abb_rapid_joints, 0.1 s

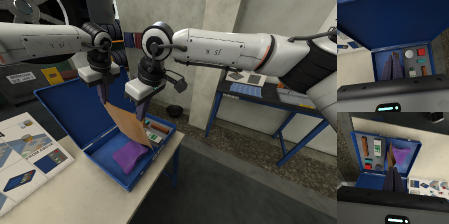R joints 111 16 -91 90 -79 75 -157, 495 47 297, 23 29 -93, -78 62 0, 3. L joints 117 16 -115 60 -81 89 -91, 633 216 298, 24 29 -93, 78 -63 0, 3. Torso joints 375. Base. Camera 159 -12 559, 80 -11 -60, -13 -99 0
T_ROB_R: MoveAbsJ [110.5,16.5,-90.7,90.0,-79.0,74.9,-156.7], vmax, fine, tool0;
T_ROB_R: g_MoveTo 2.7;
T_ROB_L: MoveAbsJ [117.3,16.5,-115.2,60.3,-81.4,89.0,-91.0], vmax, fine, tool0;
T_ROB_L: g_MoveTo 2.6;
Set_torso [375.3];
Set_base [0.0,0.0,0.0];

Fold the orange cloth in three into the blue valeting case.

T_ROB_R: MoveAbsJ [110.7,16.7,-90.7,90.6,-79.1,74.9,-156.2], vmax, fine, tool0;
T_ROB_R: g_MoveTo 4.1;
T_ROB_L: MoveAbsJ [117.7,16.9,-115.2,61.3,-81.4,89.0,-90.5], vmax, fine, tool0;
T_ROB_L: g_MoveTo 4.3;
Set_base [27.9,0.0,0.0];
